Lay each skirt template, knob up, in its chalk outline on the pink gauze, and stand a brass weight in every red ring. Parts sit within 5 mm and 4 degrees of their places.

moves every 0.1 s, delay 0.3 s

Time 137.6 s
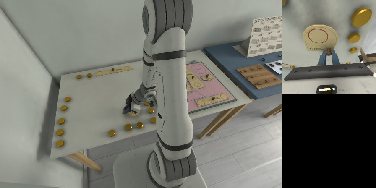C551 R475662350443582498504500400017e514526326

R541496534500509500500
R544499537500510500500
R546501538500510500500
R546500539500510500500
R546500539500511500500
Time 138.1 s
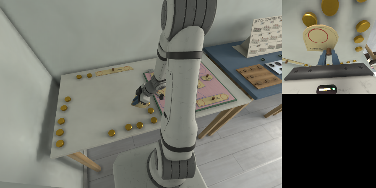C552 R492658364443582505491500400017e525525326

R546500539500511500500
R547501538501511500500
R547501538501510499500
R546500539500511499500
R546500539500511499500
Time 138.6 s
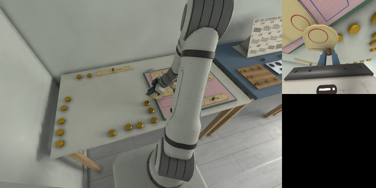C552 R515658384444582515473500404017e538530331

R546500539500511500500
R547500539501510500500
R546500539501510500500
R546501538500511499500
R546500538500511499500
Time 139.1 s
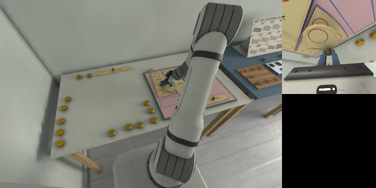C552 R539658403448582525456500410017e549537337

R546500539500511500500
R546500539501511500500
R547501539501511500500
R546500538501511499500
R546500539500511500500
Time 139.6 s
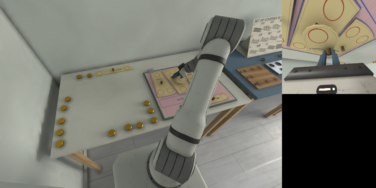C552 R562658423454582534440499420017e560547343

R546500539500510500500
R546500539500510500500
R546500539501511499500
R545500538501511499500
R542502535501510500500
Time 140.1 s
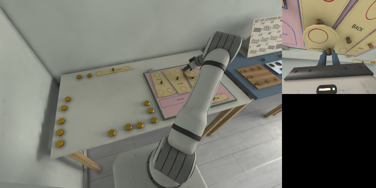C552 R586658442461582541427499432017e569563350

R536503531501508500500
R527506524501507500500
R519509517501505499500
R511512510
R506512505500501500500
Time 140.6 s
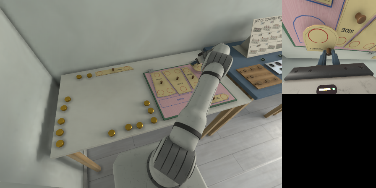C552 R605659459468582547417499444017e577587355

R503509502500501500500
R501505501
R499502500
hold
hold
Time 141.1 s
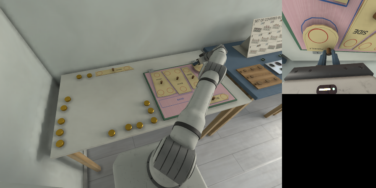C552 R609664462470582548415500447017e578596357

hold
R501503500
R503507499
R503510499
R501508500
R500506500
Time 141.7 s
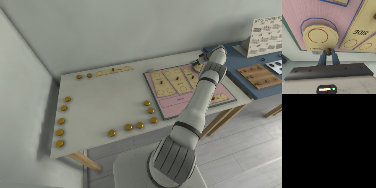C552 R609665462470582548415500447017e578597357

R500504500500500500513
hold
R500502500
hold
hold
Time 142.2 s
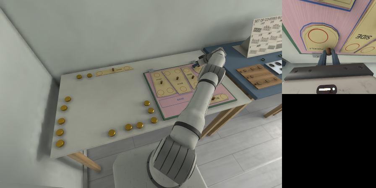C552 R610669461470582548415500447024e579600357

hold
R500494500
R500488500
R498482500501499499500
R495481499501498498510
R488482500501495497500
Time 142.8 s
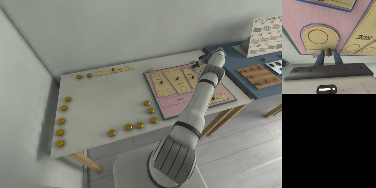C552 R610668461470582548415500447030e579599357

R480487499501492495500
R471492498502489492500
R465494498503487490500
R460495498504485489500
R458496498504483489500
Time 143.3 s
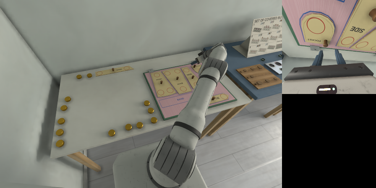C552 R604660461470583548420506440040e574585357

R457496497503482489500
R458496497503483489500
R458497498503483489500
R457497498503483490500
R457497498503482490500
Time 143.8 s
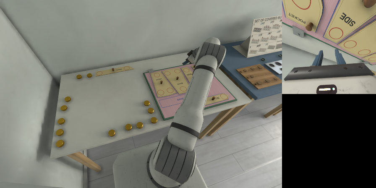C552 R583658460473585545442524422040e562570357

R458497498503482490500
R458498498503482489500
R457498497502483490500
R457498497502482490500
R458499497502482490500
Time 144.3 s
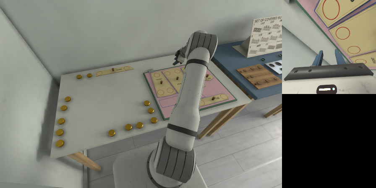C552 R562657459476587542474536411040e550561357

R458499498502482490500
R457499498502482491500
R457500498502482491500
R457500497502482491500
R457500498502482491500
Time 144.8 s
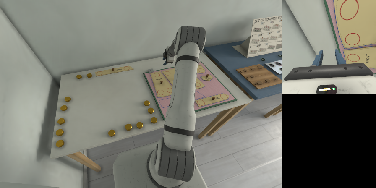C552 R540656458479590539509541409040e538557357

R457500497502481491500
R458501497502481491500
R457501498501482491500
R457501498501482491500
R457501498501481491500
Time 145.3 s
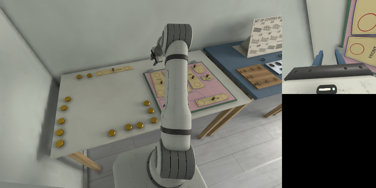C552 R519656457482592536544540420040e526555357

R458501497501481492500
R458501497501481492500
R457502497501481492500
R457502498501481492500
R457503497501481492500
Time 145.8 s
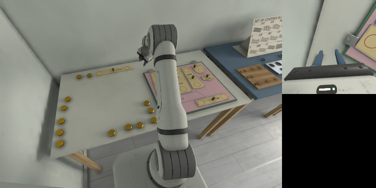C552 R497657456485594532573532440040e514557357

R457502498501481492500
R457502497500481492500
R458502497500481493500
R458502498500481493500
R458502497500481493500
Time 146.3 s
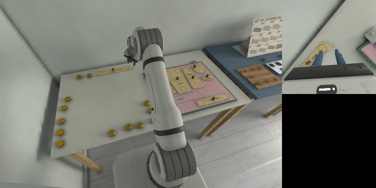C552 R476658455489595529593520468040e501562358

R457502498500480493500
R458503497499481493500
R462504498499483494500
R468506498500486495500
R477507499500489497500
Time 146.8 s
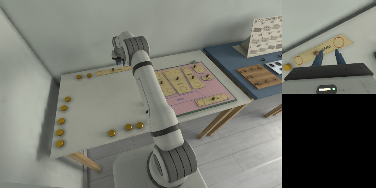C552 R454659454492596526600508501040e489572359

R484506499500492498500
R491504499500496499500
R496502500500498499500
R499501500
hold
